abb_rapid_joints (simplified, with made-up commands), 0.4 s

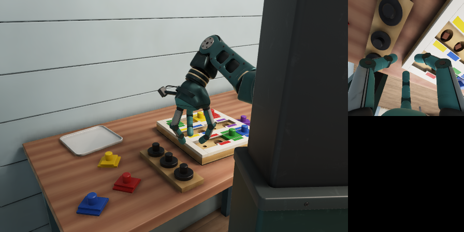R joints -18 -7 113 42 -110 91, 283 138 79, 0 0 -100, 52 -86 0, 43, tips 0 -30 153, 26 15 152, -26 15 152. Torso joints 799. Base. Camera -386 212 411, 93 -3 -37, -4 -100 0
MoveAbsJ [-18.2,-7.4,113.5,41.7,-110.5,90.8], v10, fine, tool0;
g_MoveTo 43.3;
Set_thumb [0.0,-30.1,152.7];
Set_index [25.6,14.8,152.0];
Set_middle [-26.1,15.1,152.2];
Set_torso [799.5];
Set_base [0.0,0.0,0.0];

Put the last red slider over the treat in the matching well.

MoveAbsJ [-36.1,-5.0,110.3,42.0,-109.9,90.5], v200, fine, tool0;
Set_thumb [0.0,-30.1,152.8];
Set_index [25.8,14.7,152.0];
Set_middle [-26.1,15.3,152.2];
Set_base [0.2,0.0,0.0];
